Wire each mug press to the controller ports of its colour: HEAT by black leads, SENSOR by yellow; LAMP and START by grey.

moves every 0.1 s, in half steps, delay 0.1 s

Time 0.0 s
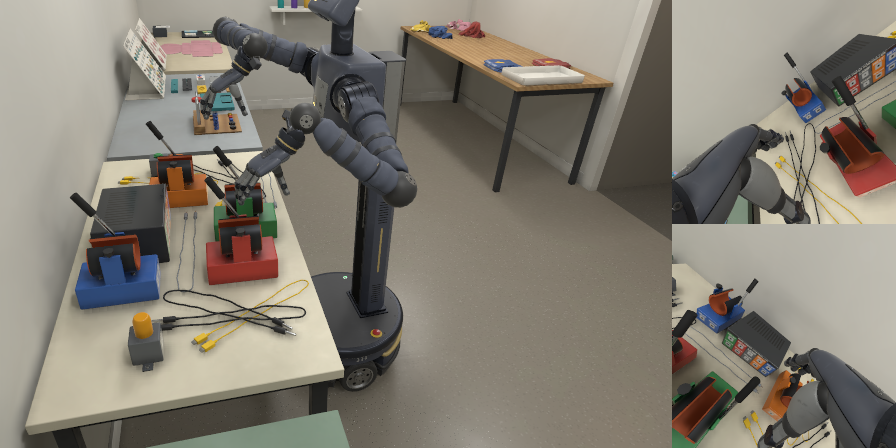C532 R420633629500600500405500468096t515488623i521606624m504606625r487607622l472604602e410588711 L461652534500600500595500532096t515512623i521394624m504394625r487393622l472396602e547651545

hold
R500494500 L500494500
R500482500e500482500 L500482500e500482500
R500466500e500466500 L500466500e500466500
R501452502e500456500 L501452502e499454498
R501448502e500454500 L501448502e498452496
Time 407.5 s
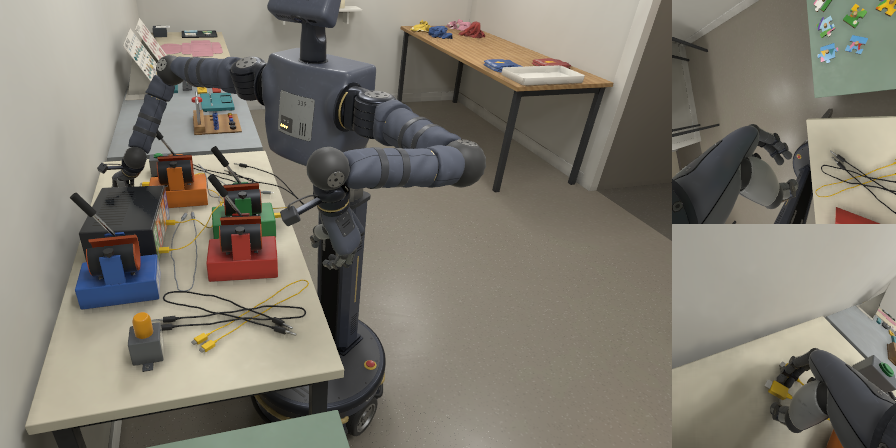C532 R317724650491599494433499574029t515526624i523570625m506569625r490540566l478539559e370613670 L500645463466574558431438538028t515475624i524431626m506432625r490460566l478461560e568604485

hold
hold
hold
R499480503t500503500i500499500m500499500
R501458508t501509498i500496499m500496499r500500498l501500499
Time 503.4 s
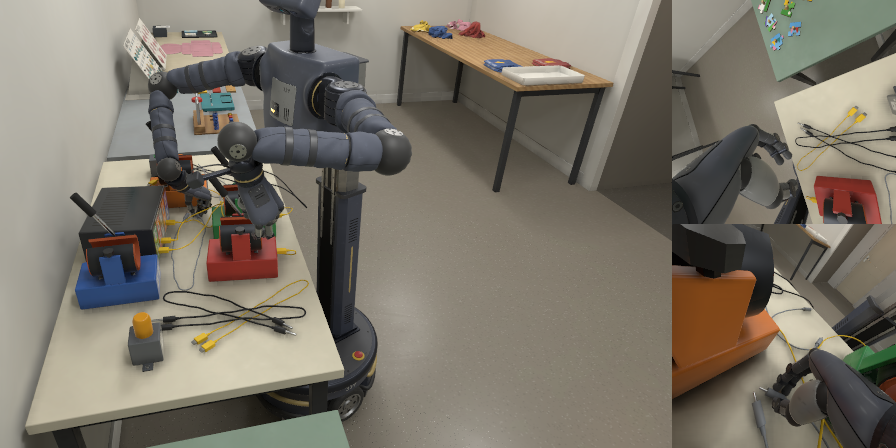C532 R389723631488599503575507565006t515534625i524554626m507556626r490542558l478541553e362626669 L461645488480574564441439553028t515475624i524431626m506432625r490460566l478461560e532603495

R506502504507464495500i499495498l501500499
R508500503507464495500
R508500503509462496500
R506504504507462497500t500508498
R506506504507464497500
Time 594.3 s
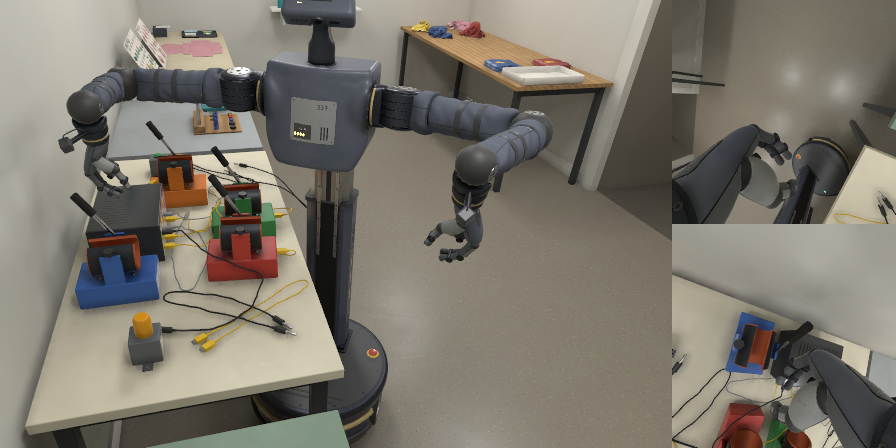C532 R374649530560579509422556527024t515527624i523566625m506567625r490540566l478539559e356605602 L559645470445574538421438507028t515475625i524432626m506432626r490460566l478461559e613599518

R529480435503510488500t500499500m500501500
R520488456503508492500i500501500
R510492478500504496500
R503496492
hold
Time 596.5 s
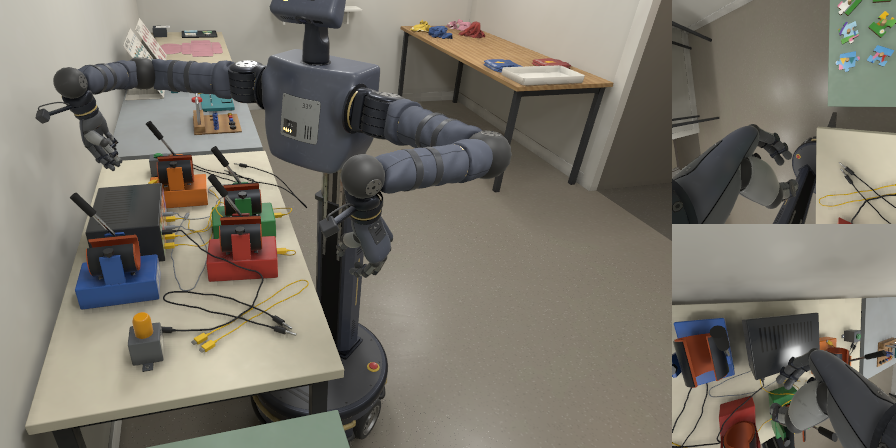C532 R357645569564574480447562558028t515525624i524568626m506568625r490540566l478539560e363605644 L505645456464574557430438536028t515475625i524432626m506432626r490460566l478461559e569599478

B500500419
B500500417
R501500502 B500500416
B500500416
B500500417
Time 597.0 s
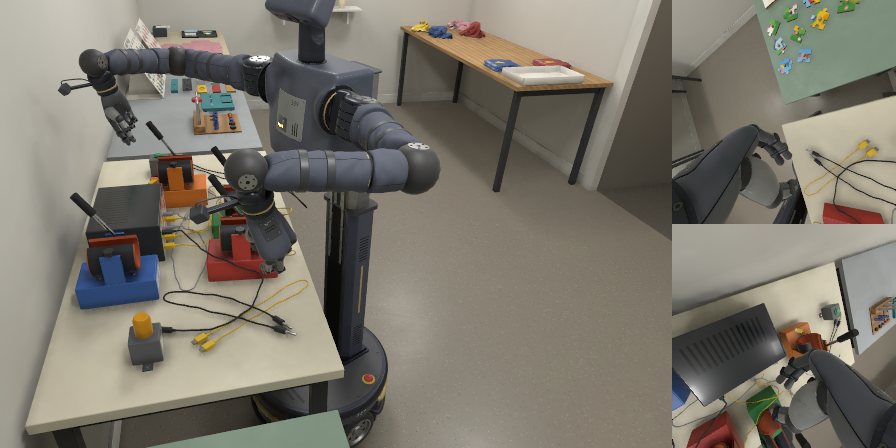C532 R354645609557574464465562571028t515525624i524568626m506568625r490540566l478539560e378605676 L465645460481574564442438554028t515475625i524432626m506432626r490460566l478461559e537599465

B500500419
B500500421
B500500425
B500500429
B500500434
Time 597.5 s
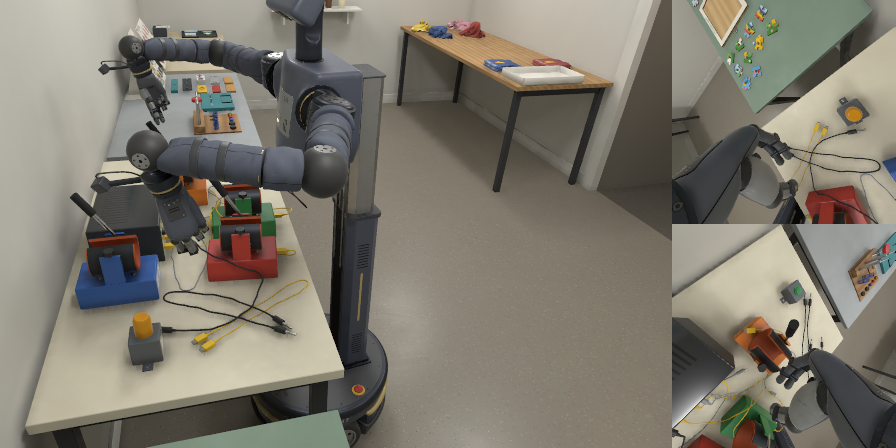C532 R363645651543574448487562578028t515525624i524568626m506568625r490540566l478539560e406605708 L424645476501574567461438568028t515475625i524432626m506432626r490460566l478461559e495599459

B500500439
R499500498 L502500499 B500500445
B500500452
B500500459
R501498497 L501500497 B500500466
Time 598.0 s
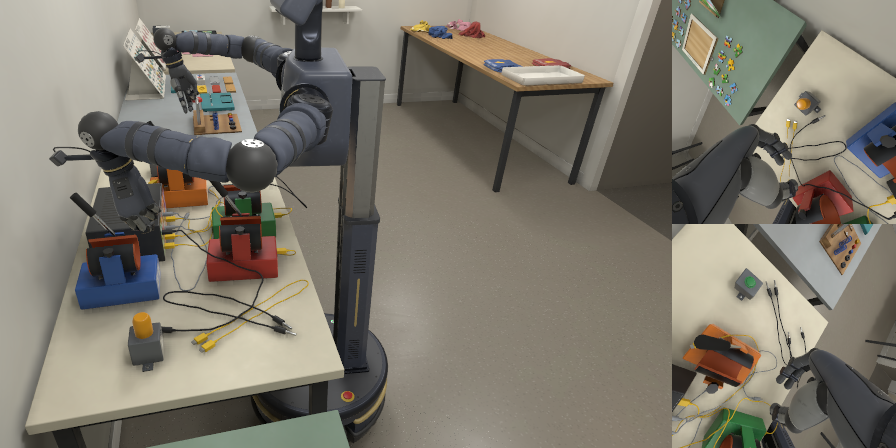C532 R377645680531574440505562579028t515525624i524568626m506568625r490540566l478539560e432605725 L399645495515574565477439575028t515475625i524432626m506432626r490460566l478461559e464599463

B500500474
B500500482
R498500496500498500500 L503500497 B500500490
B498500495
B489500493
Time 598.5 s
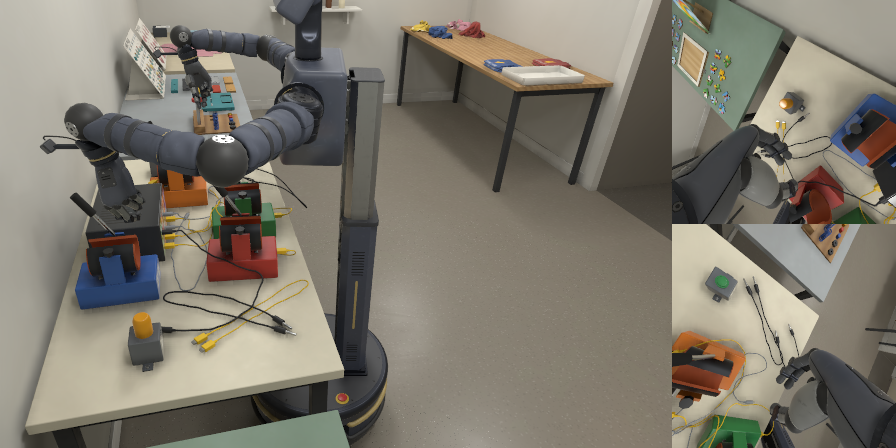C532 R385645690525574438511562578028t515525624i524568626m506568625r490540566l478539560e443605730 L390645504521574564484439577028t515475625i524432626m506432626r490460566l478461559e452599466

B476501485
B463501475
R516494506 L513492505 B453502468
B444502463
L505498502 B439502459
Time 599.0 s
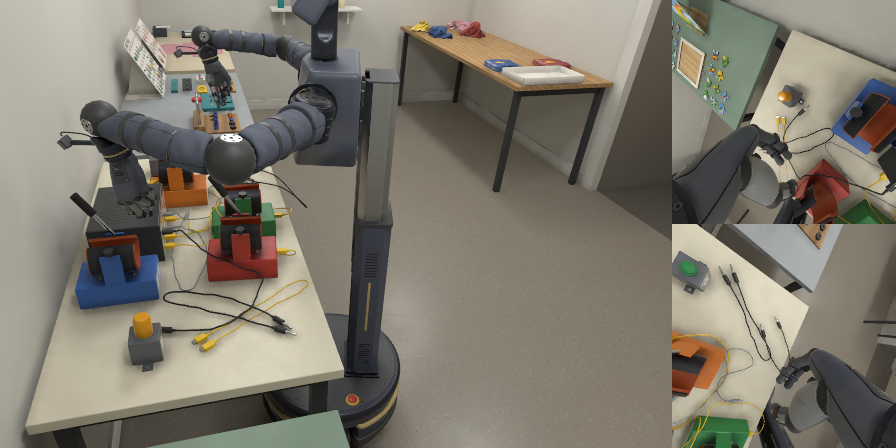C532 R405645697522574436517562577028t515525624i524568626m506568625r490540566l478539560e467605734 L398645511526574562489438578028t515475625i524432626m506432626r490460566l478461559e458599470

B437502459
B438503458
B441502460
L498500501 B448502466
B458501473
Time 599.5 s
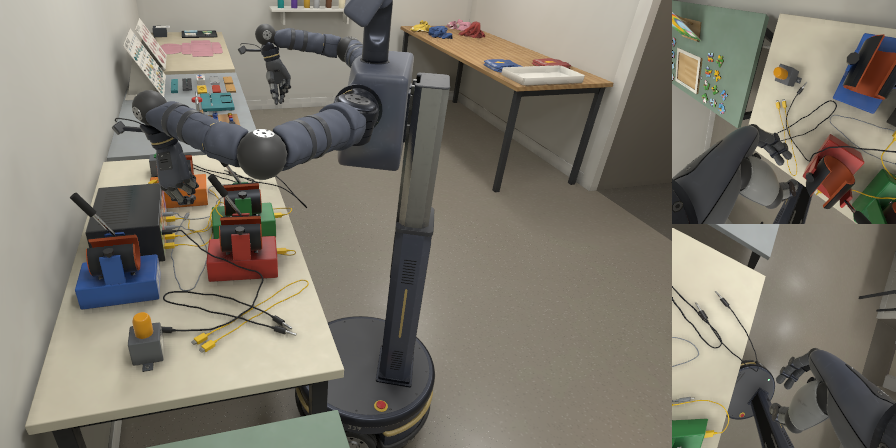C532 R460645710510574433529562573028t515525624i524568626m506568625r490540566l478539560e530605735 L421645528536574557503438579028t515475625i524432626m506432626r490460566l478461559e473599477

B469501479
L492504497 B482501488
R488504498
hold
hold
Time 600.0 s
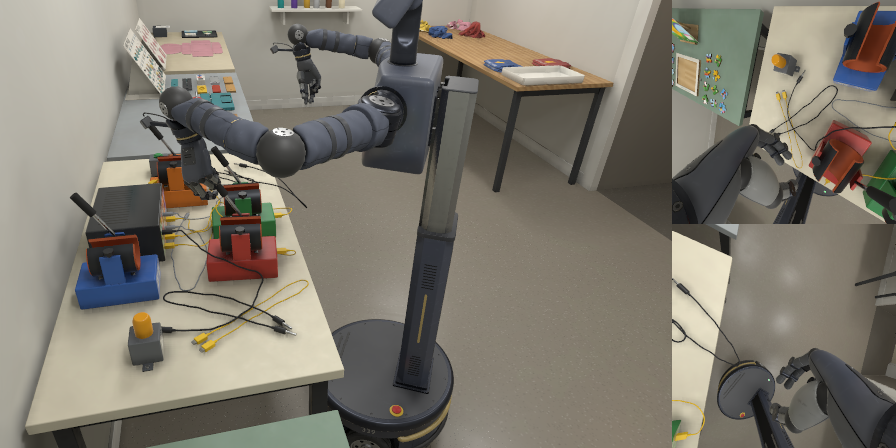C532 R478645711506574433533562571028t515525624i524568626m506568625r490540566l478539560e545605734 L430645532538574555507438579028t515475625i524432626m506432626r490460566l478461559e477599478

hold
hold
hold
hold
hold
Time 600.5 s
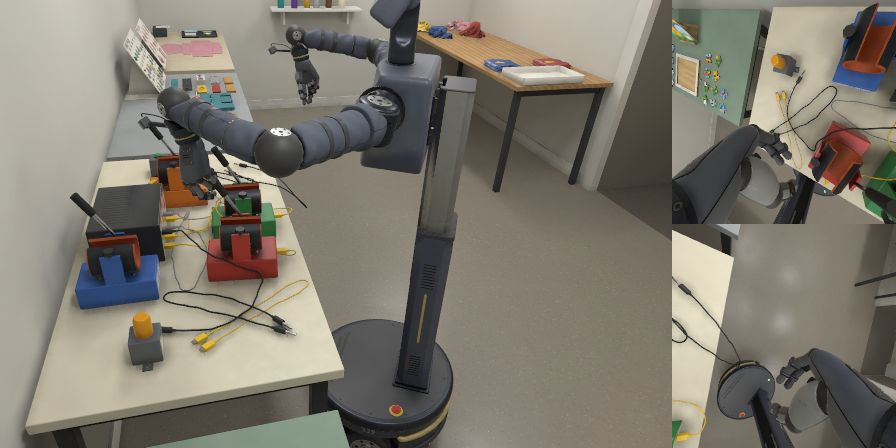C532 R477645711507574433533562571028t515525624i524568626m506568625r490540566l478539560e544605734 L429645532539574555507438578028t515475625i524432626m506432626r490460566l478461559e477599478

L493518490495496504500
L491536480488494507500
L489556465480490513500
L484572457474486516500
L479584450470484517500
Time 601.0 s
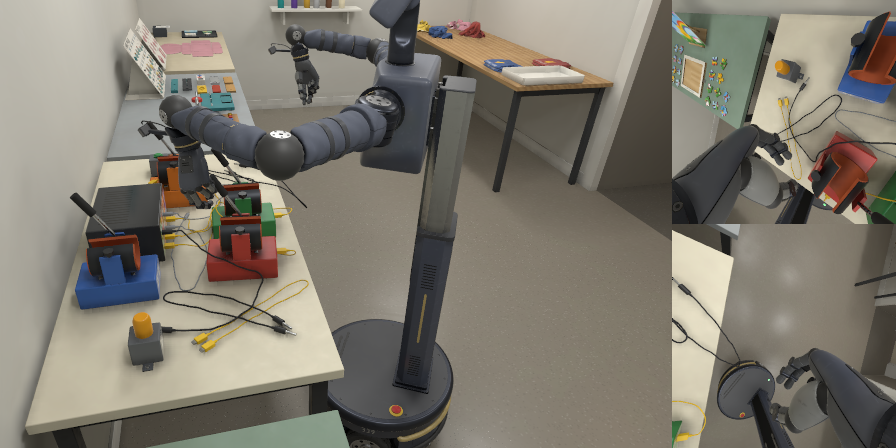C532 R476645711507574433533562571028t515525624i524568626m506568625r490540566l478539560e544605734 L426652528532581550506446584028t515475625i524432626m506432626r490460566l478461559e478600477

L478588449469484518500
L478590449467482519500
L478590449467482519500
L479590450467484519500
L479592450466484517500e473520523
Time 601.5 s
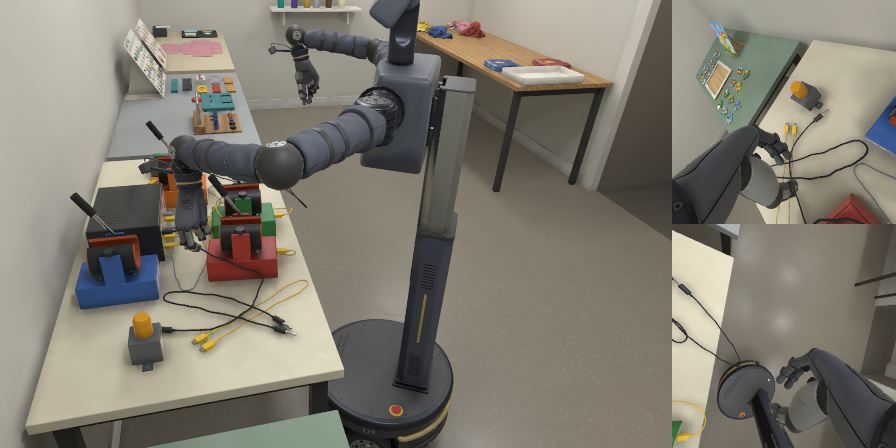C532 R476645711507574433533562571028t515525624i524568626m506568625r490540566l478539560e544605734 L420677513512595527499473596028t515475625i524432626m506432626r490460566l478461559e477606478

L476592449465482515500
L476590449465482515500
L478586455467484514500
L482576460470486511500
L487556471477490508500
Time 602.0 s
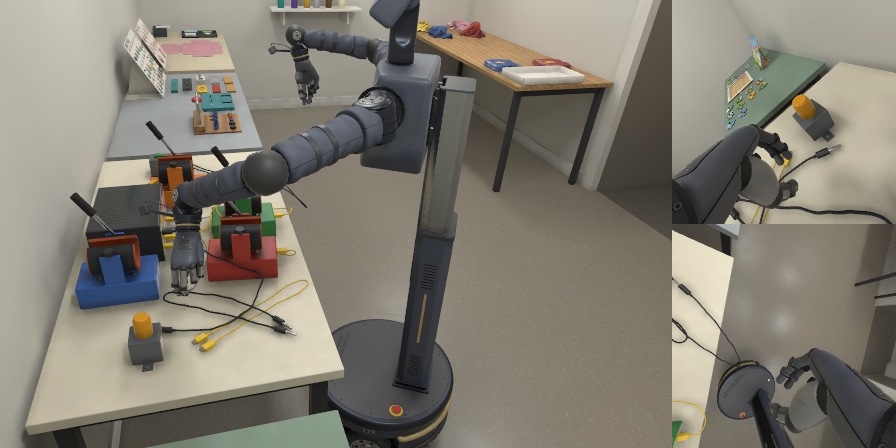C532 R476645711507574433533562571028t515525624i524568626m506568625r490540566l478539560e544605734 L412704497495600494484505599028t515475625i524432626m506432626r490460566l478461559e467616489

L491536480487494506500
L496516491493496503500
hold
L500500500500500500500
hold
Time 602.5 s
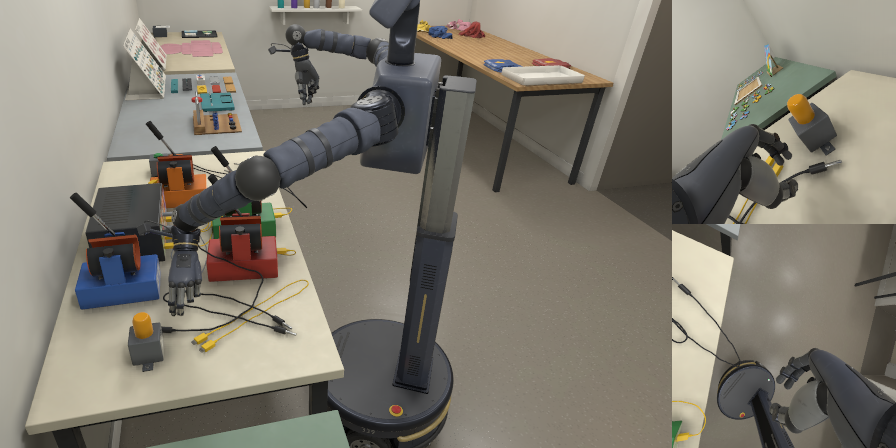C532 R476645711507574433533562571028t515525624i524568626m506568625r490540566l478539560e544605734 L411710493493598484479514597028t515475625i524432626m506432626r490460566l478461559e464620492

hold
hold
L489510496498508501500t500498500i500502500m500501500
L476522491496518500500
L468532488493524499500
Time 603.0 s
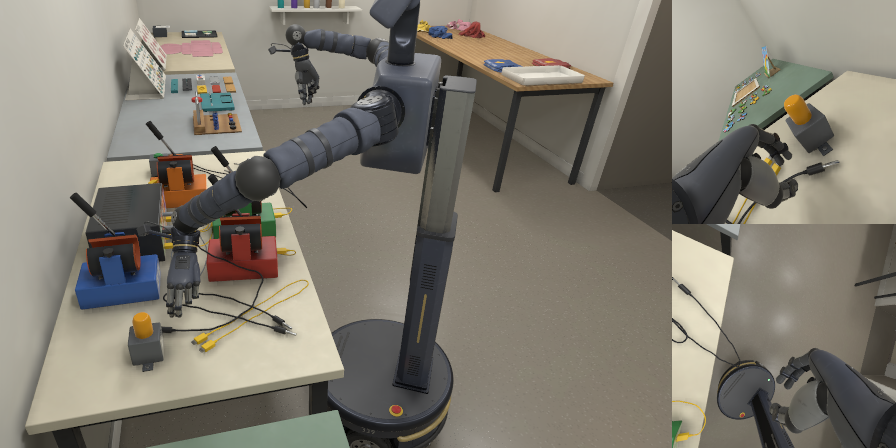C532 R476645711507574433533562571028t515525624i524568626m506568625r490540566l478539560e544605734 L409712492492598484484515598026t515474625i524433626m506433626r490460566l478461559e464620493

L468536486491526500500
L476534491494520501500
L489532494496514500500
L497526497
L500522500
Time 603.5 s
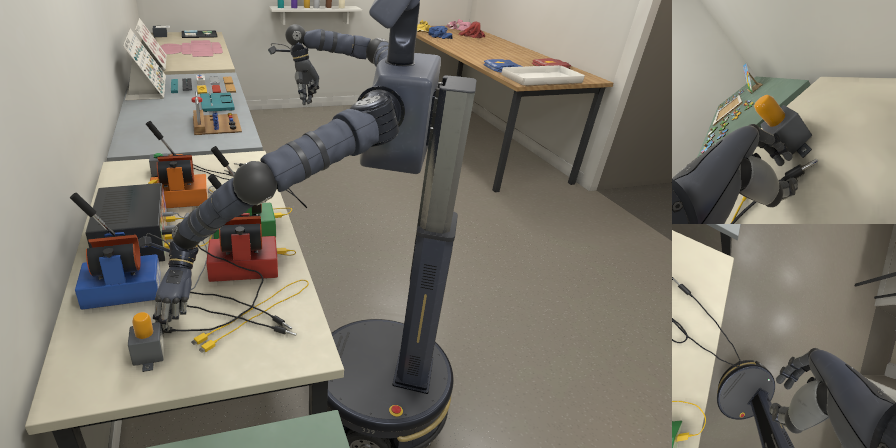C532 R476645711507574433533562571028t515525624i524568626m506568625r490540566l478539560e544605734 L403721489490597480501521598024t515473625i524434626m506433626r490460566l478461559e462626498

L498518501
L499516498t500495500i500505500m500505500
L501510497t500494500m500506500
L501510497i500506500m500506500
L499508498500500500500t500495500i500506500m500506500
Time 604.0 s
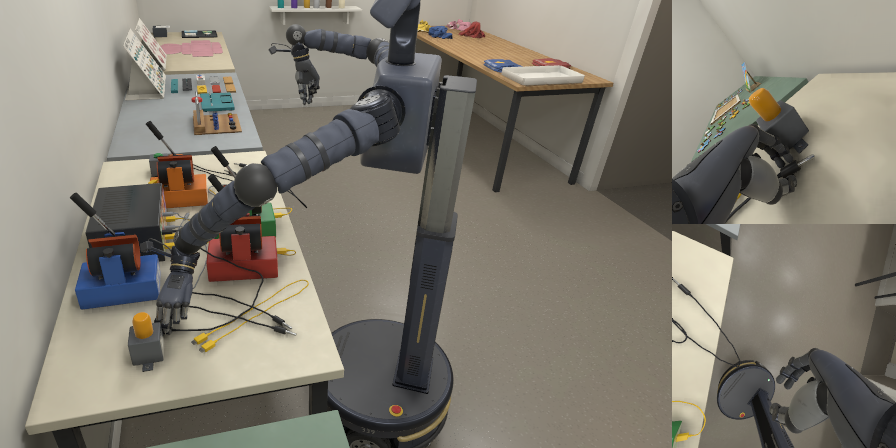C532 R477645712507574433533562571028t515525624i524568626m506568625r490540566l478539560e544605734 L403724490489597480501521598015t515468625i524438626m506438626r490460566l478461559e462628499

Lt500496500i500506500m500501500
Lt500496498i499503498m500503498
Lt501487495i498506497m500507496r500500497l501500498
Lt502479492i498510496m500511495
Lt503478491i498511496r500500497l501500497
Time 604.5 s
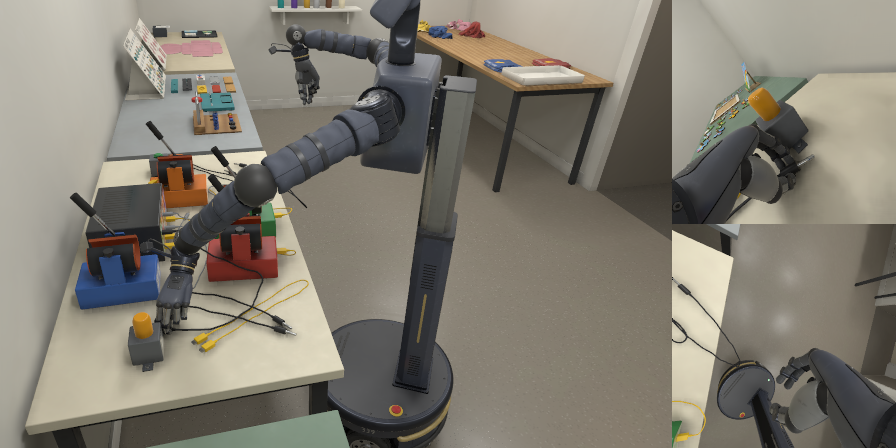C532 R477645712507574433533562571028t515525624i524568626m506568625r490540566l478539560e544606734 L403724490489597480501520598010t515465624i524440625m506440625r490460565l479461558e461628499

Lt502479492r500500497
Lr500500497l500500498
Lm499511495r500500497l500500498
Lr500500497l500499498
L500502500
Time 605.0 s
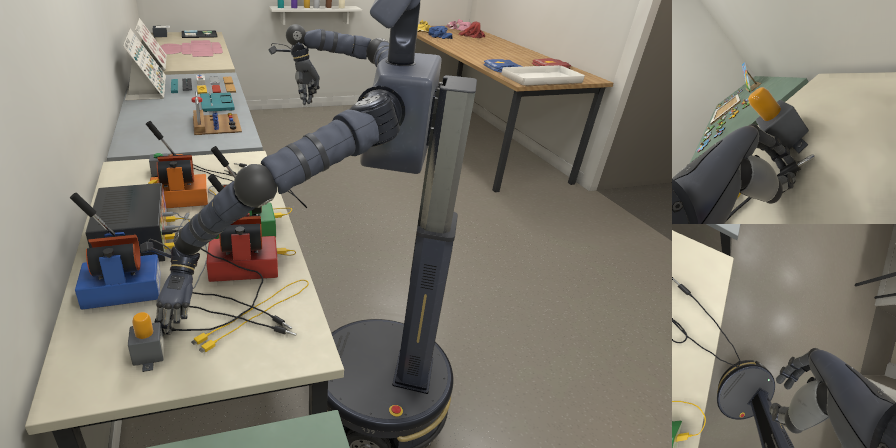C532 R477645712507574433533562571028t515525624i524568626m506568625r490540566l478539560e544605734 L403724490489597479501521598009t515465624i524441625m507440625r490460560l479460555e461628500

L499484503r500499497l500499498
L498462510
L495444535503498501500
L490436563504498500500r499499499l500499498
L486436589506496499500e475470524
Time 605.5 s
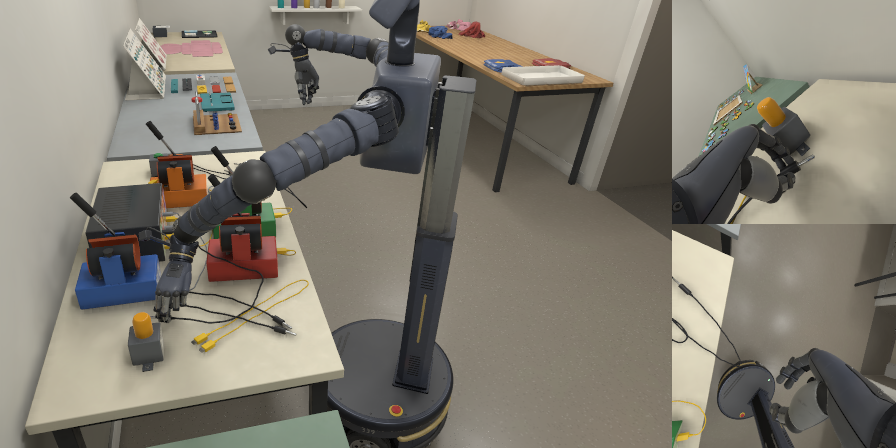C532 R476645711507574433533562571028t515525624i524568626m506568625r490540566l478539560e544605734 L402716495489598481500519598009t515465624i524441625m507440625r491459557l479459552e462624497

L484442603506496499500
L482446608506496499500r500498499
L482450608508496499500
L482452610508496499500
L483454612507496501500
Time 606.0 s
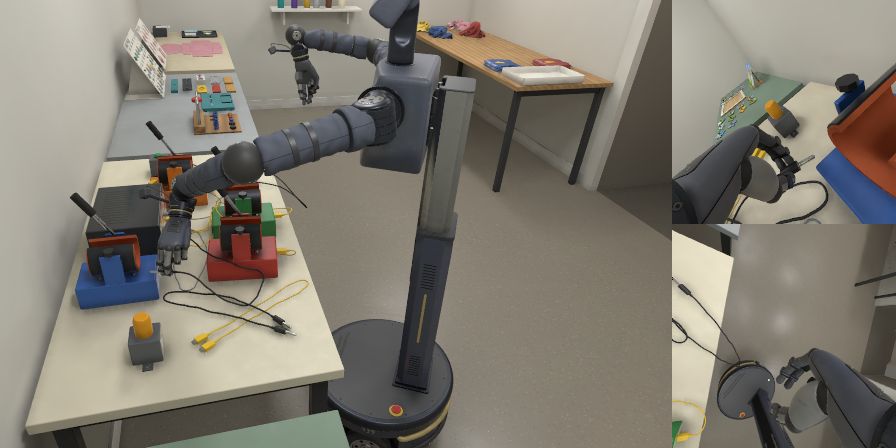C532 R476645711507574433533562571028t515525624i524568626m506568625r490540566l478539560e544605734 L397701523490599487497513599009t515465624i524441625m507440625r490457556l478458551e455618507

L484458614507496501500
L485462616506496499500
L487466617506496499500
L492468617506496499500
L501470617507496501500
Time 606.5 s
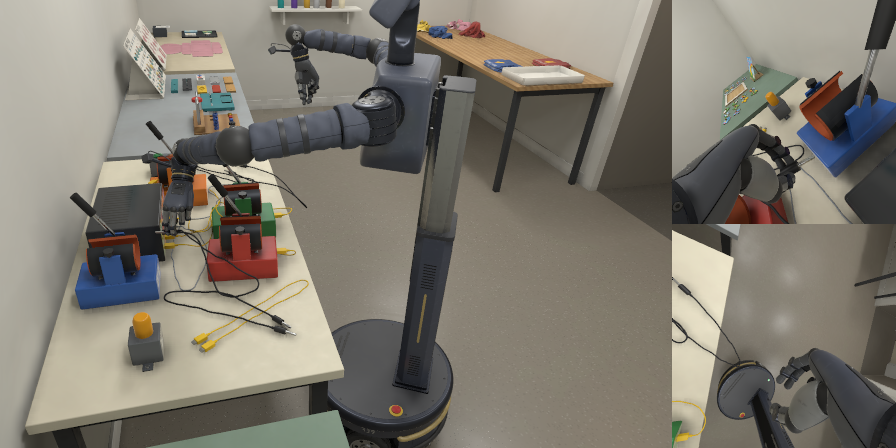C532 R476645711507574433533562571028t515525624i524568626m506568625r490540566l478539560e544605734 L394690554490599492493507600009t515465624i524441625m507440625r490457556l478458551e447616526

L510470618507496501500
L529470612507496501500e493480575
L548468601509496500500e495454559
L573466577509496500500e496430532
Re501496502 L595464553509494500500e498430505
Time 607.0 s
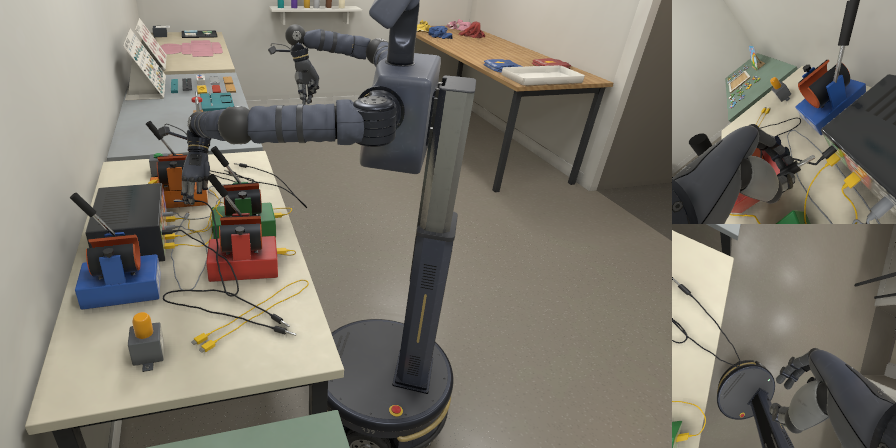C532 R476645712507574433533562571028t515525624i524568626m506568625r490540566l478539560e544606734 L401682584489599499489500599009t515465624i523441625m507440625r490457556l478458551e445611547

L610470527509494500500e499462472
L616478511509496500500
L616486502508496499500t504480493i499509497
L616494502508494499500
L617508504508494499500
